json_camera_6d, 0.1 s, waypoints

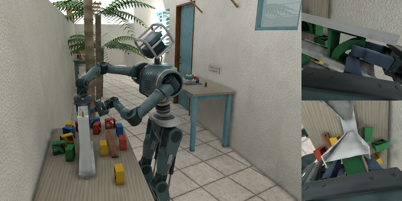R -457 85 1670, 0 96 26, -97 7 -25, 64. L -446 86 1705, -92 36 -16, -29 -90 -32, 0. Base. Camera 865, 0 -96 -27
{"right": {"position": [-0.457, 0.085, 1.670], "rotation": [0.261, 0.255, -0.931, -0.965, 0.071, -0.251], "gripper": 0.064}, "left": {"position": [-0.446, 0.086, 1.705], "rotation": [0.255, 0.252, -0.934, -0.295, -0.899, -0.323], "gripper": 0.000}, "base": [0.000, 0.000, 0.000]}

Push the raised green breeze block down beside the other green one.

{"right": {"position": [-0.457, 0.023, 1.653], "rotation": [0.269, 0.264, -0.926, -0.963, 0.070, -0.260], "gripper": 0.064}, "left": {"position": [-0.446, 0.142, 1.722], "rotation": [0.251, 0.253, -0.934, -0.291, -0.901, -0.322], "gripper": 0.000}, "base": [0.000, 0.000, 0.000]}
